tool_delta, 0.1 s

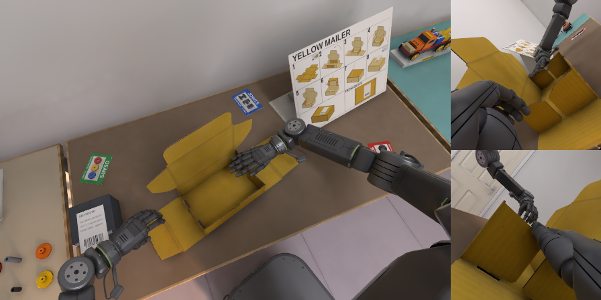R 59 776 315, -50 78 -38, -70 -62 -36, 23, tips 40 89 63, 22 120 83, 3 129 85, -14 122 82, -34 103 72. L -211 705 127, 30 89 35, -59 46 -66, 52, tips 12 -5 104, 17 -70 106, 3 -71 105, -10 -71 102, -23 -73 91. Base. Camera 793, -2 89 46, 100 3 0

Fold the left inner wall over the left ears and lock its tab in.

R500495506501502502501t502499502i500500499r500500500l499495505 L502491503503501500483t504484499i500500500m500500500r500500500l500500500 B500500500
